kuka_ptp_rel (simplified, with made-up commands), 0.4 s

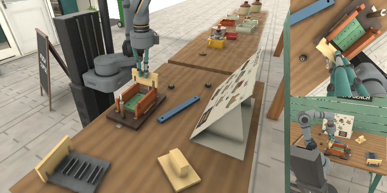R joints -49 92 -8 116 -24 85 -68, 329 -39 154, 1 0 -100, -1 -100 0, 19. Torso joints 671. Base. Camera 746 -681 546, -45 69 -56, 85 52 -4

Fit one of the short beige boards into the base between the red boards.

PTP_REL {A1 0.07, A2 0.42, A3 0.31, A4 1.28, A5 1.32, A6 -2.05, A7 -0.41}
GRIP(9.6)
